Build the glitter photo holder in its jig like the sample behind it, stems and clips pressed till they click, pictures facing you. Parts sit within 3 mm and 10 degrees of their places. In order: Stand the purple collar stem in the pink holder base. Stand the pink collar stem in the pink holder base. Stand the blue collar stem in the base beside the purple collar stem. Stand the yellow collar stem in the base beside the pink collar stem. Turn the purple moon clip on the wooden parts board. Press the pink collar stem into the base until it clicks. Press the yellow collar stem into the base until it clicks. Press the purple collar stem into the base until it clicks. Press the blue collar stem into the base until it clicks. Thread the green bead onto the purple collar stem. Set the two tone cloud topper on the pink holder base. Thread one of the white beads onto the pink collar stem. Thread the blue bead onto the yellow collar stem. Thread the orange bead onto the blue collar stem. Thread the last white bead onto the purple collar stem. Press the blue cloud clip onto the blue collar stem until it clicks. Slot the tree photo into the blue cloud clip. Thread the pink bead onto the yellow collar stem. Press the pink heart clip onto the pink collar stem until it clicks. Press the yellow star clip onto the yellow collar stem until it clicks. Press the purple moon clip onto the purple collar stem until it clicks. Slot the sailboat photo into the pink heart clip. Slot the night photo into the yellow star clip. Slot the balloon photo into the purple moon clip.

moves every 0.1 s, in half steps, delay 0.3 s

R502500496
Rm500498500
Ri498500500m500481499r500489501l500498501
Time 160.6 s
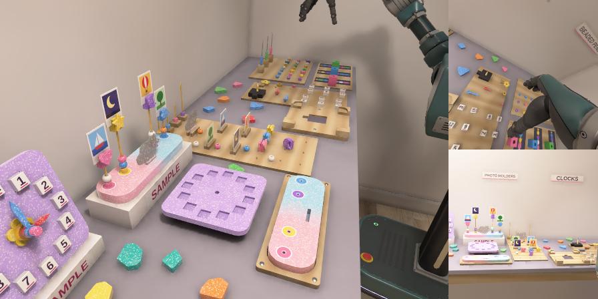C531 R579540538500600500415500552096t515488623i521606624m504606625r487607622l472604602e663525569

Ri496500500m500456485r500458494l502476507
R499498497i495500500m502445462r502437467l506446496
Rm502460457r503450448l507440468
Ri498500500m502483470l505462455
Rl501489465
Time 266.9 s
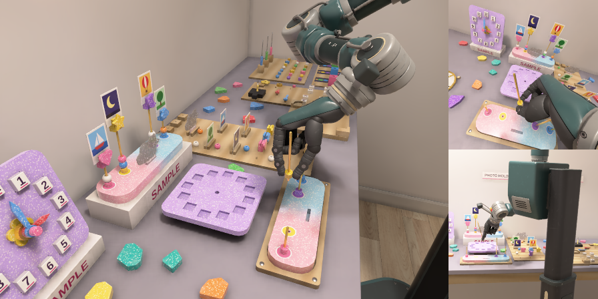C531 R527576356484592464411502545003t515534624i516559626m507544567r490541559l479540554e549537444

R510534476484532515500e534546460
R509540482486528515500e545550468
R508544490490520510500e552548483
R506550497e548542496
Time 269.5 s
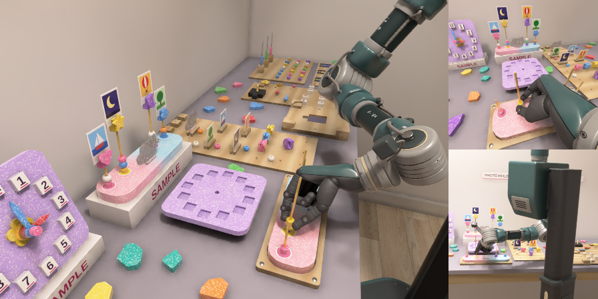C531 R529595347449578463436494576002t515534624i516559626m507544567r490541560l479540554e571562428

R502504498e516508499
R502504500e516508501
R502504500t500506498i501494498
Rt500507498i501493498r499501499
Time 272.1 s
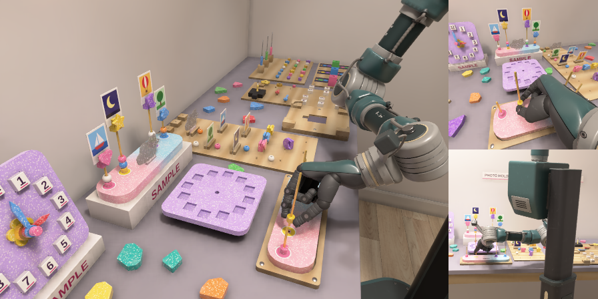C531 R529593347449578463436494576003t515534624i516559626m506544567r490542560l479541554e580566427

R502510498
R502510498
R502508498
R502506500
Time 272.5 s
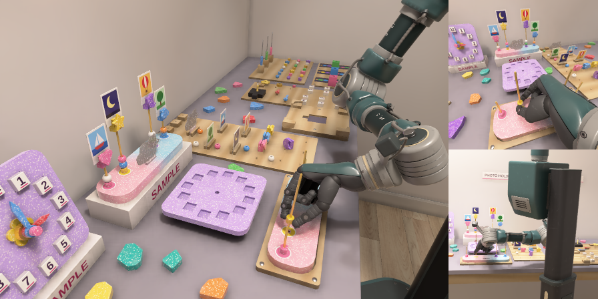C531 R529594347446576462437493577003t515534624i516559626m506544567r490542560l479541554e580566427

R502504500
R502504500
R502504498
R502504498
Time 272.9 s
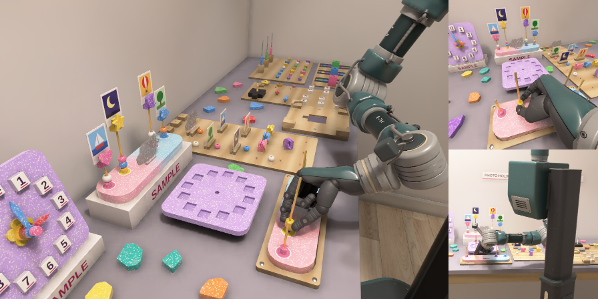C531 R529596347446576462437493577003t515534624i516559626m506544567r490542560l479541554e581566427

hold
Rt501505499i501495498m500500501
Rt501507498i501494498
Ri501493498m500500499r500500499l500500499
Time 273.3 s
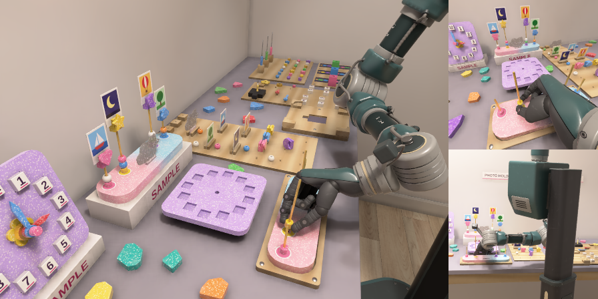C531 R529597347446575462437493577003t515534624i516559626m506544567r490542560l479541554e581566427

R502502500t500508498i501492498m500500498r500500498
Rt500509498i501490497m500500497r500501498l500501498
Rt500510497m500500497r500501498
Rl500501498
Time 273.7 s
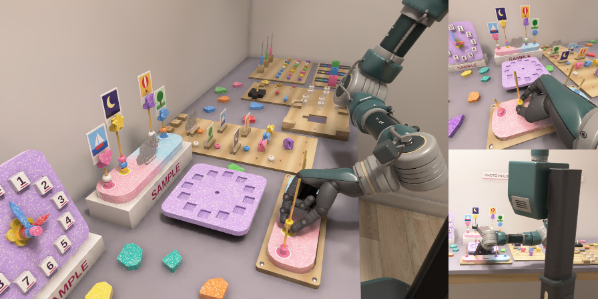C531 R529597347446576462437493577002t516535624i516559626m506544567r490542559l478541554e581566427

Ri502490497r499501498
Rm500501499
hold
hold
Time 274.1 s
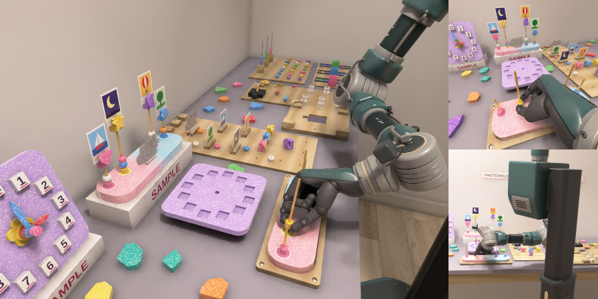C531 R529597347446575462437493577002t516535624i516559626m506544564r490543557l478542551e581566427

R504492497
R504484497500502500500
R502480498t501508498i501491497
R502482498t500505499i500494498r500500501
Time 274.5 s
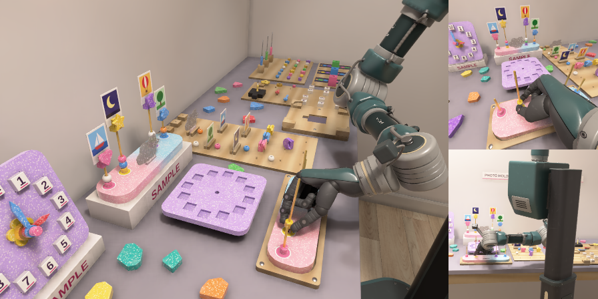C531 R529597347446576462437493577002t516535624i516559626m506545563r489543556l478542551e581566427

Rt500504499i500495498m500499502r500499502l501499502
Rm500499503r500499503
Rt501505499m500499503l501499503
Rm500499502r500499502
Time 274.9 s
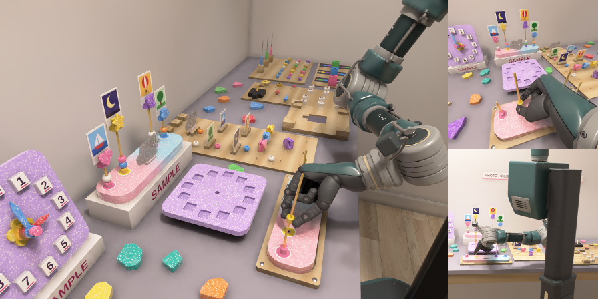C531 R529593347446576463437494578003t515534624i516559626m506545563r489543556l478542551e581566427

hold
hold
hold
hold
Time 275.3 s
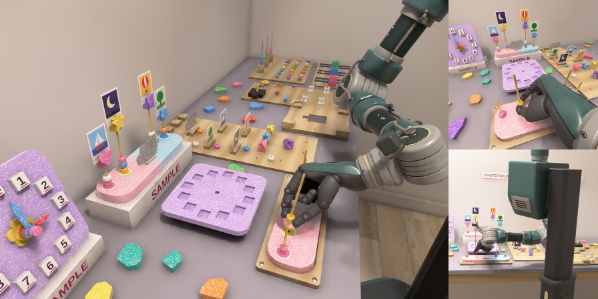C531 R529593347446576463437494578002t515534624i516559626m506544566r490542560l479541554e581566427

R504502499498500500500
R506506499494500501500
R504510499
R502510500
R502508500
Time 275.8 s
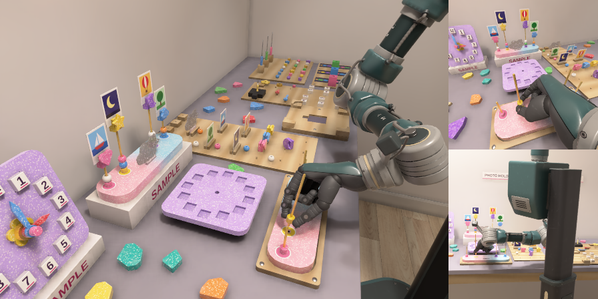C531 R529594347446575462437494578002t515534624i516559626m506544567r490541560l479541554e581566427

R502508500
R504506499
R504506497
R502504498
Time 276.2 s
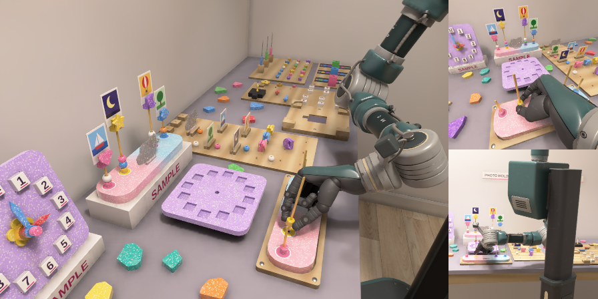C531 R529595347446574461437495578002t515534624i516559626m506544567r490541560l479541554e582567428

R502504498
R502502500
hold
hold
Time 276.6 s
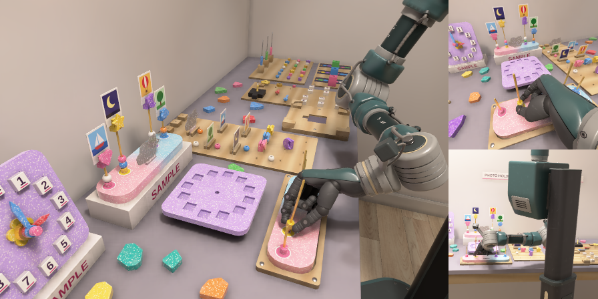C531 R529597347446574461437495578002t515534624i516559626m506544567r490541560l479541554e583567427

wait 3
R502502500
R502506500
R502506500e494498501
R502506498
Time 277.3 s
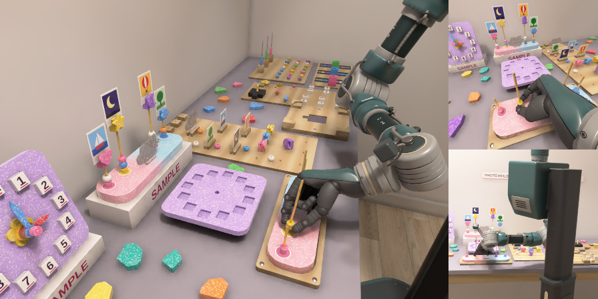C531 R529597347446574461437495578002t515534625i516559626m506544567r490541560l479541554e583567428

hold
hold
hold
Rt500503499i500498499
